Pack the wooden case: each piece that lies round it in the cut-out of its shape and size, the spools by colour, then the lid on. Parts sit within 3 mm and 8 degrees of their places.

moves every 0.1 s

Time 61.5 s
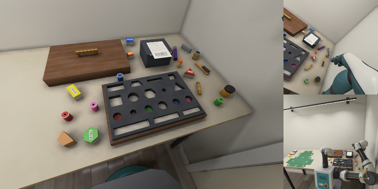C553 R580518303501600500477500597096t515488623i521606624m504606625r487607622l472604602e617510218

R499498499
R499496499
R499492498e503499502
R499488497e504494501
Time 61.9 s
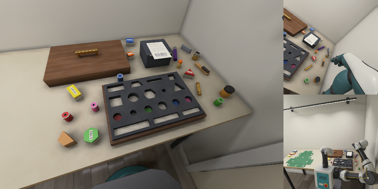C553 R580518304500600500476500597096t515488623i521606624m504606625r487607622l472604602e617510218

R499483497501500500500e506490501
R498480498e505484501
R498475498e504477499
R498472498e502470496
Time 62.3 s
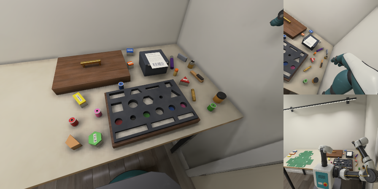C551 R579519308500600501476499597096t515488623i521606624m504606625r487607622l472604602e616512222

R499469499e497464493
R499469500e496464493
R498473500e500471497
R498476500e504477500
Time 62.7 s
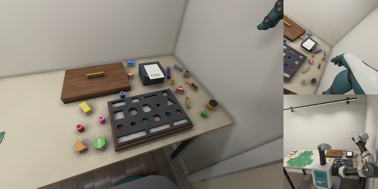C548 R577520314500600501476500597096t515488623i521606624m504606625r487607622l472604602e612508224

R499475500e503475499
R498474500e501473498
R498476500e503476499
R498476500e503476499
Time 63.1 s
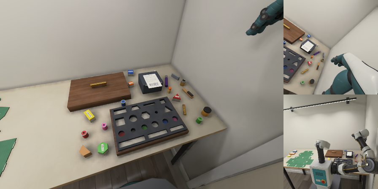C545 R576522319500600501476499597096t515488623i521606624m504606625r487607622l472604602e611507228

R498477500e503478500
R498475500e501474498
R498476501e502476500
R498475501e501475500
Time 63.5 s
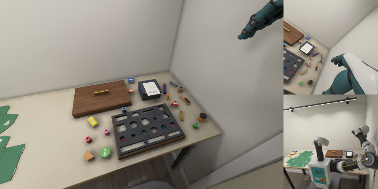C543 R575524324500600501476499597096t515488623i521606624m504606625r487607622l472604602e609506231

R498475501e501474499
R498475501e502476500
R498476501e503477501
R498476501e502477500
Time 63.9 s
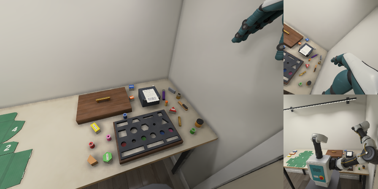C542 R574525327500600501476499597096t515488623i521606624m504606625r487607622l472604602e607503233

R498477501e502478501
R498476501e502478501
R498477501e503479501
R498477501e502479501
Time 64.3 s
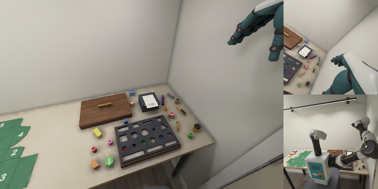C540 R573525330500600501476499597096t515488623i521606624m504606625r487607622l472604602e606503235

R498478501e503480502
R498477501e503479502
R498477501e503478502
R498478501e503480502
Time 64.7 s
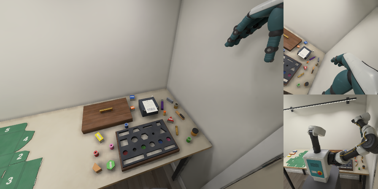C539 R573526332500600501476500597096t515488623i521606624m504606625r487607622l472604602e605503236

R498479501e503482503
R498480502e504483503
R498480502e505483503
R498483501e509488505
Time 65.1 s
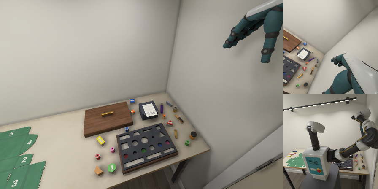C539 R572527334500600501476499597096t515488623i521606624m504606625r487607622l472604602e604502238

R498488501e510494506
R498492501e508498505
R498496501499500500500e504501503
hold
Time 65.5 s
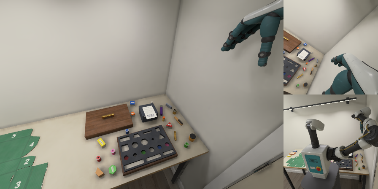C539 R572529334500600500476500597096t515488623i521606624m504606625r487607622l472604602e606504239

hold
hold
hold
hold
hold
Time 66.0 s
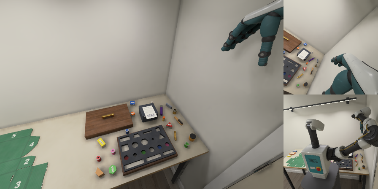C539 R572529334500600500476500597096t515488623i521606624m504606625r487607622l472604602e606503239

Ri501500500r500487501l500497502
Ri502500500m501500500r500460494l502476507
Ri502500500m502500500r502440468l506444494
Rm502500500r503451451l507440465
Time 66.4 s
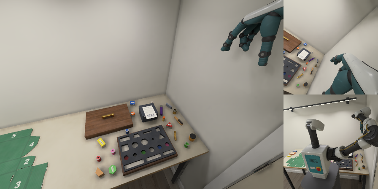C539 R572529334500600500476500597096t515488623i523605624m505606625r487563612l474574609e606503239

Rr503477455l504464454
Rl501493468
Rr500500492l500501486
Rr500500497
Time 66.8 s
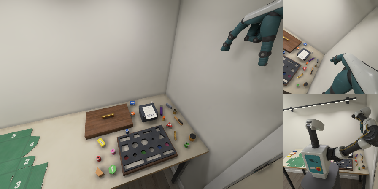C539 R572529334500600500476500597096t515488623i523606624m506606625r490540568l478539563e606503239

Rl501500497 B499502501
B498508503
B496515506
B493523509
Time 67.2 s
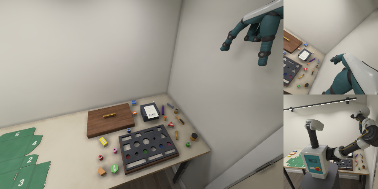C539 R571529334500600500476500597096t515488623i523606624m506606625r490540566l479539560e605503238

B490530512
B488538514
B487543516
B486547518
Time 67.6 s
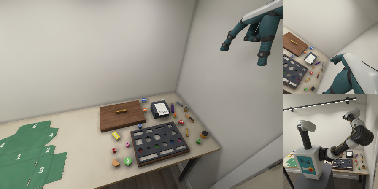C539 R571529334500600500476500597096t515488623i523606624m506606625r490540566l479539560e607502239

R499498501 B484551520
B483555521
B482557522
B481559523
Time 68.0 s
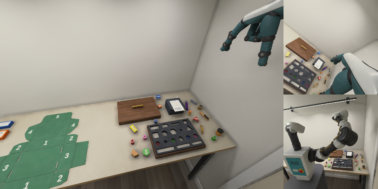C539 R572529334500600500476500597096t515488623i523606624m506606625r490540566l479539560e608503239

B481559523
B482558523
B482557522
B482555521
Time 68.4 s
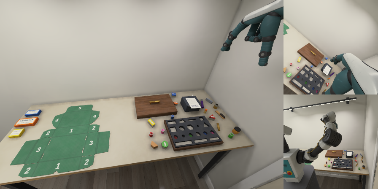C539 R572529334500600500476500597096t515488623i523606624m506606625r490540566l479539560e609503240

B484551520
B486547518
B488541516
B489535513
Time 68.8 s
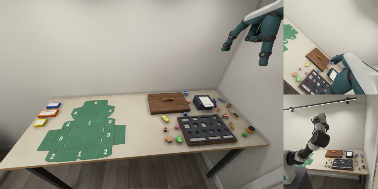C539 R573528334500600500476500597096t515488623i523606624m506606625r490540566l479539560e609504240

B491528511
B493522509
B495515506
hold
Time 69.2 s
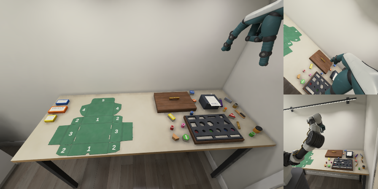C539 R573528334500600500476500597096t515488623i523606624m506606625r490540566l479539560e608504240

hold
hold
hold
hold
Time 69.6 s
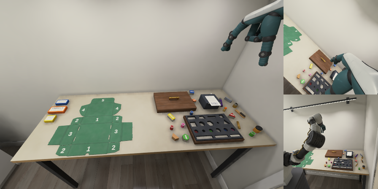C539 R572529334500600500476500597096t515488623i523606624m506606625r490540566l479539560e606504239

hold
hold
hold
hold
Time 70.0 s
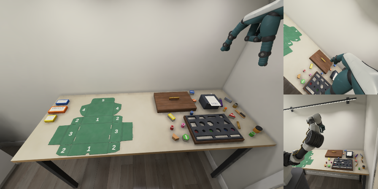C539 R572528334501600500476500597096t515488623i523606624m506606625r490540566l479539560e606503239

hold
hold
R498499502
R498501503
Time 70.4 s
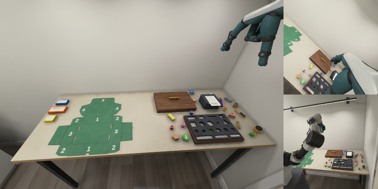C539 R572529334500600500476500597096t515488623i523606624m506606625r490540566l479539560e606503239

R499504506500499499500
R501507510500498499500
R503510513500498499500
R504513516500498499500
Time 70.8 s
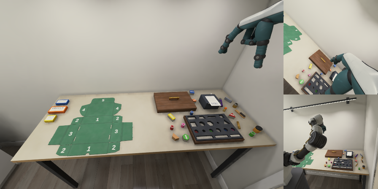C539 R574532338501600500474500596096t515488623i523606624m506606625r490540566l479539560e609506243

R504515518501497499500
R504518520501497499500
R503521521501497499500
R503525523501497499500
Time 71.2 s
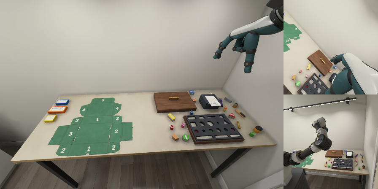C539 R576540345502600501470500595096t515488623i523606624m506606625r490540566l479539560e613515251

R503528524501497499500
R503532526501497499500
R502535526501497499500
R500538526501497500500
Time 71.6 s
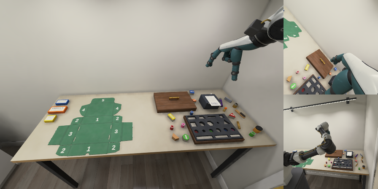C539 R578555355503600502466499594096t515488623i523606624m506606625r490540566l479539560e618529261

R499540525501498500500
R498543524502499500500
R497545522
R494547520e496559519
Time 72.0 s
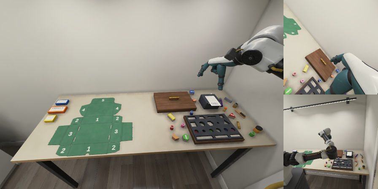C539 R578570364502600504464497593096t515488623i523606624m506606625r490540566l479539560e619550271

R494548518501500500500e493552515
R491549515e490557513
R490551512501501500500
R489550509500502500500
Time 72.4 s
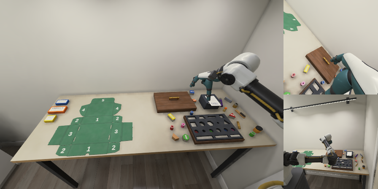C539 R575593370501600505465496594096t515488623i523606624m506606625r490540566l479539560e615571276

R489549506500502501500
R488548503500502501500
R488545500500503500500
R486543498499503500500
